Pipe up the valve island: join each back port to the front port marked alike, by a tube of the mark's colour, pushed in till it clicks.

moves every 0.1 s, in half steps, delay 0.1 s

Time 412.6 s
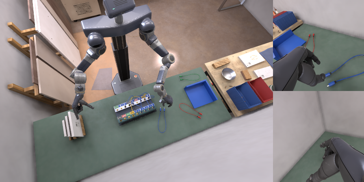C570 R414717289547564440421500438072t515488623i515605624m507543574r490541566l479539560e373743376 L572788320495594467401500515029t515483626i515421628m506456575r490460566l479461560e573743415

Lt500530497i500473496
Li501485496
hold
hold
hold
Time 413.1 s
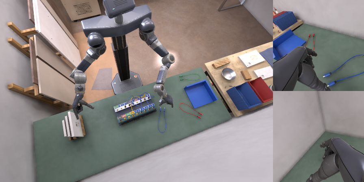C570 R414717289547564440421500438072t515488623i515605624m507543574r490541566l479539560e373743376 L572788320495594467401500515071t515512623i515395624m506456575r490460566l479461560e573743415

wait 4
Lt500492501i499515502
Lt500488501i499519497
Lt500486501i500516495
Lt500489497i501513485
Lt500489491i501511486
Lt501487483i501511489
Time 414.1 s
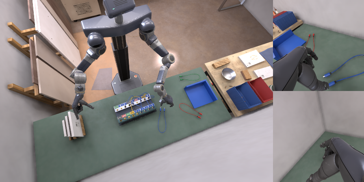C570 R414717289547564440421500438072t515488623i515605624m507543574r490541566l479539560e373743376 L572788320495594467401500515046t515498624i515416618m506456575r490460566l479461560e573743415

Lt501490485i502510496
Lt501489490i501506499
Lt501489496i501505500
Lt500496500m500500499
Lt500497499i501507498m501500497r500500498l500500498
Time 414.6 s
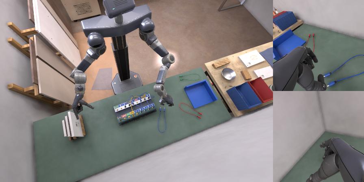C570 R414717289547564440421500438072t515488623i515605624m507543574r490541566l479539560e373743376 L572788320495594467401500515021t517480607i517430608m506456575r490460566l479461560e573743415

Lt500499500i500502500m501500500r500499500l500500499
Lr500500501l500501500
Lt500499500i500500501m500500501r500500501l500500501
Lt501493498i501507498m500500498r500500498l500500499
Lt500498500i500501500m499500500r500500499l500499500
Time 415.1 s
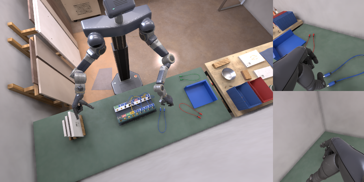C570 R414717289547564440421500438072t515488623i515605624m507543574r490541566l479539560e373743376 L572788320495594467401500515016t517476606i518434607m507456574r490460566l479461559e573743415

Li499497500r500500501
Li499495501r500500501l500500501
hold
L497506501
L497518501
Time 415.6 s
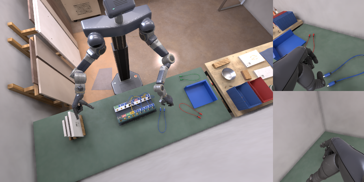C570 R413717289547564440421500438072t515488623i515605624m507543574r490541566l479539560e373743376 L572788320495594467401500515014t517474606i517433607m506457574r490460566l478461559e573743415

L498538499
L498564499498500499500
L500580500e485524506
L500584500e485522503
L497570501e484520500
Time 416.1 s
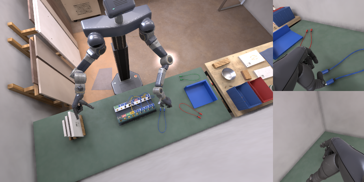C570 R413717289547564440421500438072t515488623i515605624m507543574r490541566l479539560e373743376 L573806319495594466401500515014t517474606i517433607m506457574r490460566l478461560e569749416

L497548501
L499524502
hold
hold
L497498501
hold
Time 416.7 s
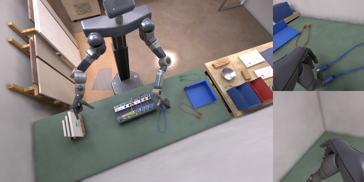C570 R413717290547564440421500438072t515488623i515605624m507543574r490541566l479539560e373743376 L573813319495594466401500515014t517474606i517433607m506457574r490460566l478461560e567751416

L497500501500506500500
L499502502500512500500
L502504501500520500500
L504504500499528502500
L506504501497532501500
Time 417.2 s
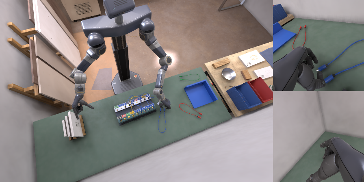C570 R413717289547564440421500438072t515488623i515605624m507543574r490541566l479539560e373743376 L573814319491594467404500527014t517474606i517433607m506457574r490460566l478461560e568752418

L504504500498534499500
L504508500500532500500e517492514
L505512498500526500500e513490510
L503520499500518500500e504498505
L499528502500510500500e496506500
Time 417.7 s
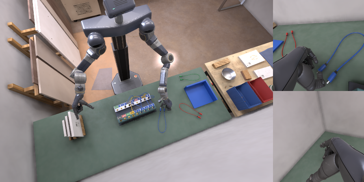C570 R414717289547564440421500438072t515488623i515605624m507543574r490541566l479539560e373743376 L575817318482594470415500553014t517474606i517433607m506457574r490460566l478461560e573751424

L496528503e492508498
L496518503
L497508501
hold
hold
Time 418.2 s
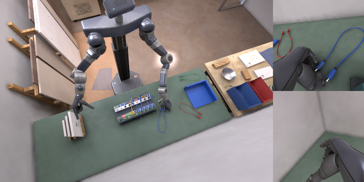C570 R413717289547564440421500438072t515488623i515605624m507543574r490541566l479539560e373743376 L575822318481594471417500555014t517474606i517433607m506457574r490460566l478461560e572752424

hold
L497504498500484500500t501495500i501505500
L493508496500466500500
L492508498500462500500
L496504500501462498500i500505500
L495504502501462498500
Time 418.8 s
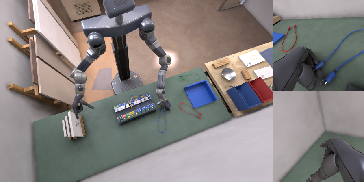C570 R413717290547564440421500438072t515488623i515605624m507543574r490541566l479539560e373743376 L574823318487594467406500535007t517469606i518437607m506457574r490460566l478461560e566754418

L495504502500464500500t500499501i500505501e473494467
L496504503500476500500t500498501i500505501
Lt500497501
L496504503t500498500i500501500
Lt500495497i501506496m500500499r500500499l501500499
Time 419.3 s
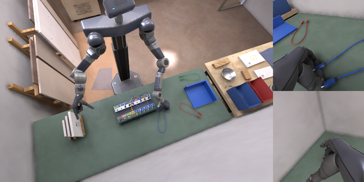C570 R413717290547564440421500438072t515488623i515605624m507543574r490541566l479539560e373743376 L574823317495594465401500514002t517467607i518442609m506457574r490460566l478461560e562753414

Lt501489494i502512493m501500497r500500497l501500497
Lt502485491i504516490
Li503514491m500500497r500500497
L496500503t502485492i503515491m500500497r500500497l501500498
L496488503m500500497l501500498
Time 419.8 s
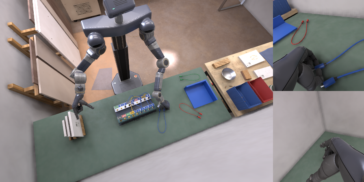C570 R414717289547564440421500438072t515488623i515605624m507543574r490541566l479539560e373743376 L574823317495594466401500514000t518465605i519444607m506457570r490460563l479461557e562753413

L496472503t502487494i503514493m500500497r500500497l500500498
L499442502t501491496i501510495m500500497r500500497l500500498
L498416503t501494498i501507497m500500497l500500498e530478508
L498394503t501493497i502508496m500500497r500499497l500499498e535468503
L496382503t501491495i502510494m500500497l500499498e532462500
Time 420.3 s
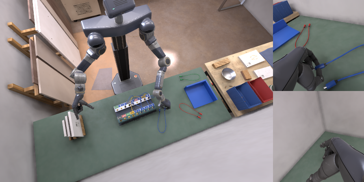C570 R414717289547564440421500438072t515488623i515605624m507543574r490541566l479539560e373743376 L574811318495594465401500514000t518465606i518443608m507457566r491460559l479461554e567751415

L495378504t501489494i502511493m500499498e529460498
L493378505t501488493i502513491r499499499l500499499e525458496
L493378505497502501500t502486493i503514491m500498499e524458497
L492378507493504501500t502485492i503515490r499498499l500499499e525456500
L492378510487508499500
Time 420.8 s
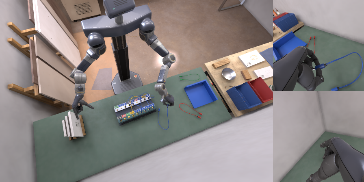C570 R413717289547564440421500438072t515488623i515605624m507543574r490541566l479539560e373743376 L573778319495593464401500515001t517465606i520444608m507455563r490459557l478459551e575740415

L491378511483512497500
L491380511480518496500e530468524
L489382512477524492500e532468529
L488382514475530488500e531474535
L485384515475536484500t502489494i502512493e529476539
